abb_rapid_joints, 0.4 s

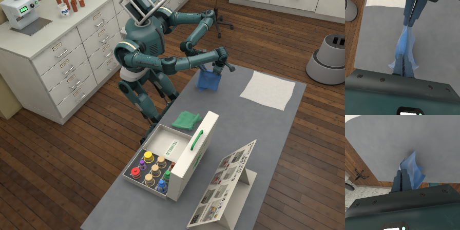R joints 98 6 -96 54 -62 85 46, 538 23 156, -18 28 -94, -2 -96 -28, 2. L joints 100 11 -95 107 -107 101 90, 439 20 156, 45 24 -86, -1 -96 -28, 3. Torso joints 334. Base. Camera 1055 -1300 1343, -38 56 -74, 87 49 -8
T_ROB_R: MoveAbsJ [97.8,6.2,-96.5,54.1,-61.7,85.1,46.3], vmax, fine, tool0;
T_ROB_R: g_MoveTo 2.3;
T_ROB_L: MoveAbsJ [100.0,11.0,-94.7,107.0,-106.9,101.5,89.7], vmax, fine, tool0;
T_ROB_L: g_MoveTo 3.0;
Set_torso [333.6];
Set_base [0.0,0.0,0.0];

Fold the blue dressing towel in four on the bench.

T_ROB_R: MoveAbsJ [95.6,6.9,-94.1,54.7,-60.3,81.0,45.3], vmax, fine, tool0;
T_ROB_L: MoveAbsJ [103.6,10.4,-99.8,107.3,-104.4,102.1,88.8], vmax, fine, tool0;
T_ROB_L: g_MoveTo 2.8;
Set_base [0.0,-0.2,0.0];
